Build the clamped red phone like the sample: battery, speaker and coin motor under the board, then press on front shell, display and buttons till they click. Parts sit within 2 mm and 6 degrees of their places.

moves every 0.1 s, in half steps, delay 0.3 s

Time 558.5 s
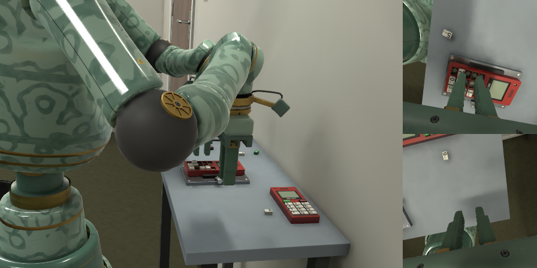C518 R517578436501600500520500402020e491535370 L507589497500600501596500527015e473542559

L535494536488392493500e482502523
L535494536487392495500e482502523
L534494533484394496500e481504520
L533498535482394497500e480506518
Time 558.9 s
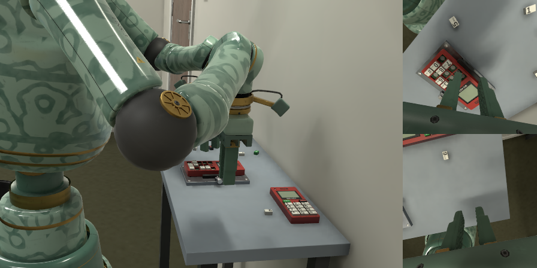C518 R517578436501600500520500402020e490535370 L511588502504600499570498571027e471542564

L533498535479394498500e479508515
L533500535479394498500
L534500533477394499500
L536502534473394502500
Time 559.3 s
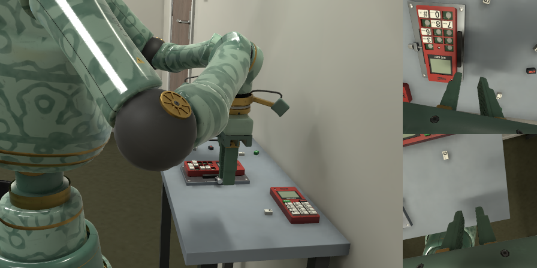C518 R517578436501600500520500402020e490535370 L520586511513599494485508599027e467543568

L535504536472394504500
L533504535471396503500e477516497
L534506533469396502500e477520493
L534506533465396505500e482518492
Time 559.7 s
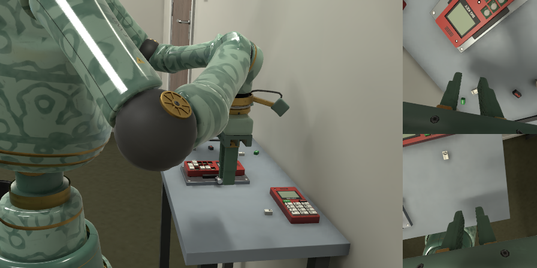C518 R517578436501600500520500402020e491535370 L527587519521597490419523555027e462545571

L533508535465398507500e484516491
L533510535463400506500e484516487
L532508533463404506500
L524506525469424507500
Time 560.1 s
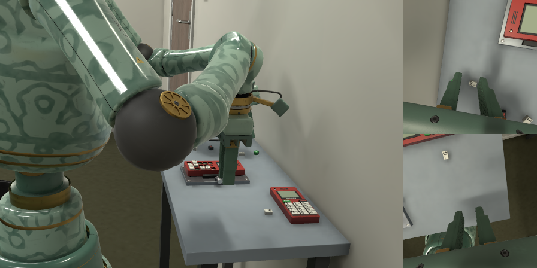C518 R517578436501600500520500402020e491535370 L535588526528595486406524474027e458548570

L517504518479450504500
L509502510490474502500
hold
L500498500
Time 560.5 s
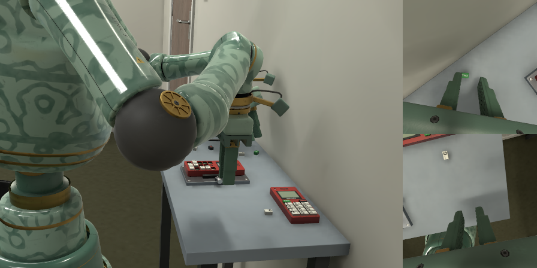C518 R517578436501600500520500402020e490535370 L542590533534592483445505417027e455551567

hold
hold
L503520499
L505538498
L504540500
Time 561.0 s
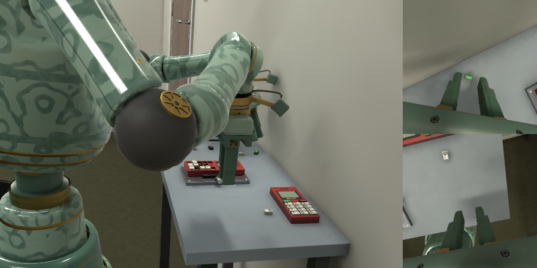C518 R517578436501600500520500402020e490535370 L543590535536592483455500411027e455551566

L501530498499502497500
L498516499
L498506499500500500500
hold
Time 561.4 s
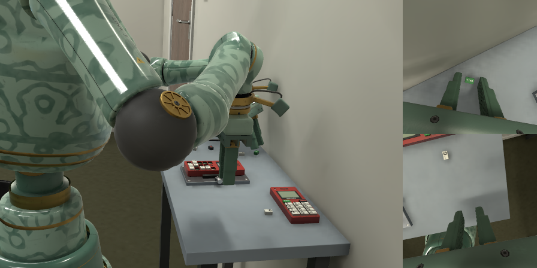C518 R517578436501600500520500402020e490535370 L544596535535592483455501411027e455552564

hold
hold
hold
hold
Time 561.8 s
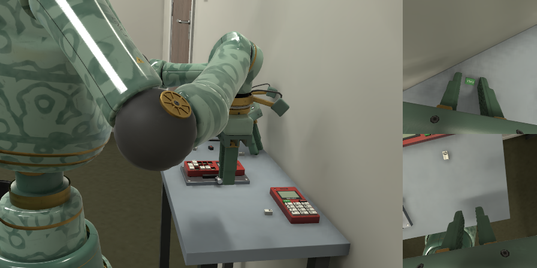C518 R517578436501600500520500402020e490535370 L544599534536592482454500411027e455553564

L500500500500500500493
hold
L500498500500500500493
hold
L498500499500500500494
L498500499
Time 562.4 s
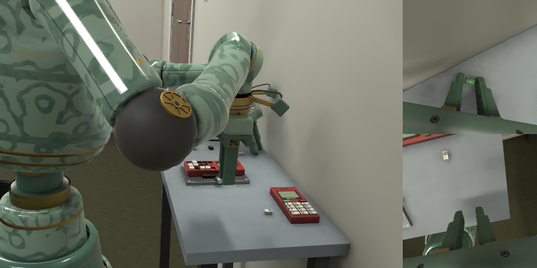C518 R517578436501600500520500402020e490535370 L544599534536592482454501411014e455553564

L500488500
L499470502
L494458498502506501500
L487456490507518503500
